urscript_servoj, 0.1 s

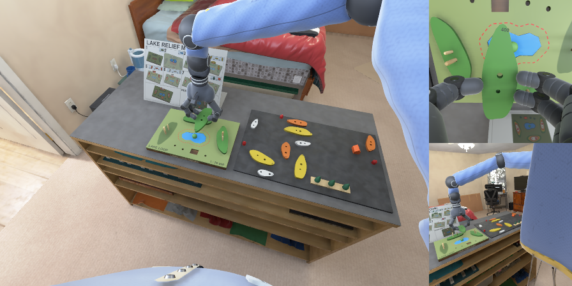R joints 101 0 -112 87 -69 13 96, 737 189 106, -1 0 -100, 15 99 0, 44, tips 0 -36 159, 15 31 160, -15 31 160. Torso joints 768. Base. Camera 133 13 718, 61 12 -78, 20 -98 0
servoj([1.7699, -0.0010, -1.9592, 1.5206, -1.1969, 0.2196, 1.6751])
rq_move(182)
set_thumb([0.000, -0.036, 0.159])
set_index([0.015, 0.031, 0.160])
set_middle([-0.015, 0.031, 0.160])
set_torso([0.768])
set_base([0.000, 0.000, 0.0000])

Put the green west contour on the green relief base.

servoj([1.7622, -0.0833, -1.9467, 1.4637, -1.1959, 0.2291, 1.7175])
rq_move(207)
set_thumb([0.000, -0.031, 0.157])
set_index([0.015, 0.026, 0.159])
set_middle([-0.015, 0.027, 0.159])
set_base([0.000, 0.000, -0.0003])
